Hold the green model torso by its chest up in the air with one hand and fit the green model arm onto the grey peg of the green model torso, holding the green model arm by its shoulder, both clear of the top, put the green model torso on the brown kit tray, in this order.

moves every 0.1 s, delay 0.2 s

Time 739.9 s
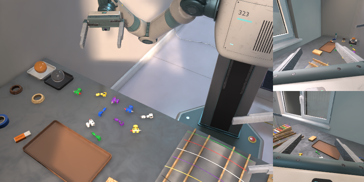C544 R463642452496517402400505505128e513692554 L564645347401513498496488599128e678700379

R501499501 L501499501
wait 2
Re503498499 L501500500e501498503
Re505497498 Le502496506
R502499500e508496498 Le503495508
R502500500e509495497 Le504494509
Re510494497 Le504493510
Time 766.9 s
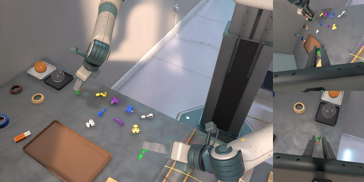C544 R431705462455587521541500591028e477621528 L505677367431550552568570523013e626630373

R500508501
hold
hold
hold
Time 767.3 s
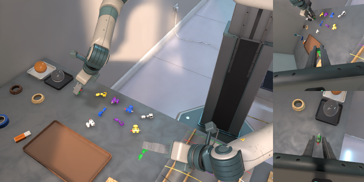C544 R430710463454587520539500592028e479622528 L505677367431550552568570523013e626630373

R501498501500500500472
hold
hold
hold
R501496500
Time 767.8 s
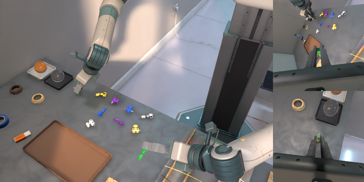C544 R430710463454587519539500592015e479623528 L505677367431550552568570523013e626630373

R501485500 L502496503498503501500
R503472498499498501500e494489507 L502494506497505502500
R515463490496490502500e493481517 L501490511494509503500
R528460480492480504500e494475525 L501488514493511504500
R541466472489472506500e497474530 L501486515492512504500
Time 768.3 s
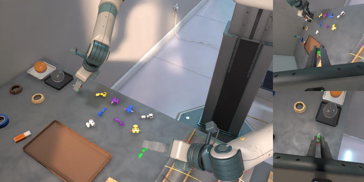C544 R431704462454587518538501593015e477621529 L505676368432551553568571519013e625629373

R546473467486468507500e499476529 L502487516491513504500
R549478464485466507500e501478527 L501487515491513504500
R550480463485465506500e501479524 L501487515491513504500
R551480463485465506500 L501487515491513504500
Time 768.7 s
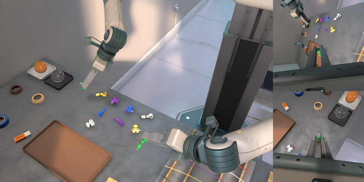C544 R444693453446584490506515599015e476612539 L505672373438553557566575502013e624627372

R551480464485465507500 L502488516492513504500
R551480464485465507500 L501486516492513504500
R551480464485465507500 L501486516492513504500
R550480464485465507500 L501486516491513504500
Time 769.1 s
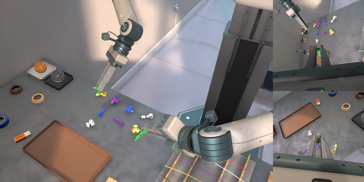C544 R460686440451574455464530588015e477605547 L505667378444557561561578484013e621625371

R550480464485465507500 L501487516491513504500
R550480465485464507500 L501486515491513505500
R550481465485464507500 L501487515492513504500e488492501
R550481465485464507500 L502488516492513504500
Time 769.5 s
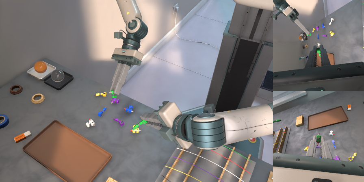C544 R477680427470561426430539560015e478602551 L505663384451561563553578466013e619622369

R549481465485465506500 L501488517492513504500
R546482468486468506500 L502490520491513504500
R541484472488471506500 L502493523492512504500
R533487477491477505500 L503500523494509503500
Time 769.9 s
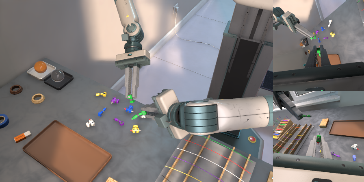C544 R494673414501545411410539519015e478604550 L505659389458565564543576451013e616620369

R525490482493482504500 L504505522
R515494489496489502500 L504508518499502501500
L503507514
L502504508
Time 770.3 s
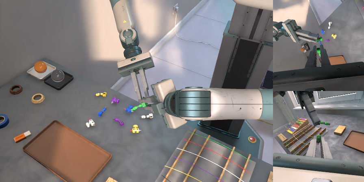C544 R505669407523535409407535490015e477609544 L505660397462568563535574442013e614619370

hold
hold
hold
L503501504
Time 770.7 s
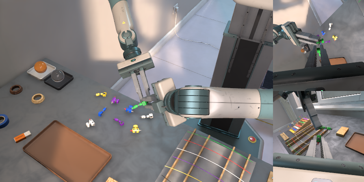C544 R506669406525535410407534487015e477610543 L505661399462568563535574442013e615621371

L504504508
L504505509
L503504508501501500500
L502503507
L502503506
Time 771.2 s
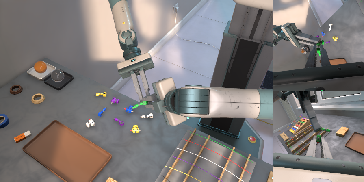C544 R506669406525535410407534487015e477610543 L506663401462568563535574442013e616623372

L502503506
L503503506
R501498500 L503503507
L503504509
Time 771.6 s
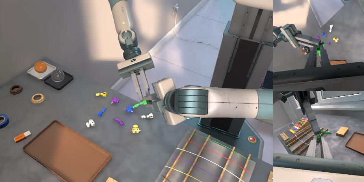C544 R506669406525535410407534487015e477610543 L506664403462567564534574442013e616624373

R500497499499500500500 L503505510
L503506511
L503506511500501499500
hold
